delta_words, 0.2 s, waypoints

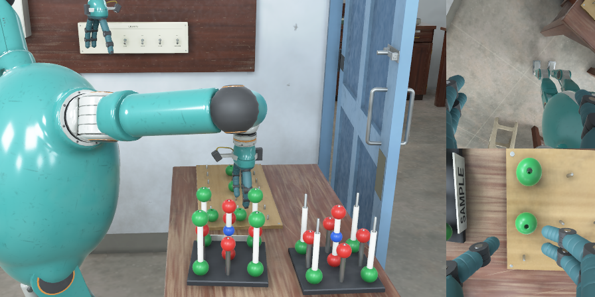R 56 584 1249, 0 100 -1, -15 0 99, 50, tips 0 -34 145, 12 33 147, -12 33 147. L -396 268 1716, 0 100 0, 61 0 -79, 126, tips 0 75 145, 12 -74 147, -12 -74 147. Base. Camera 657, 0 34 94, 100 -1 0

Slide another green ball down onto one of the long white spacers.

R left 6 down 12 away 7 tipaway 0 close 1t500500500i500500500m500500500 L right 0 B500500500
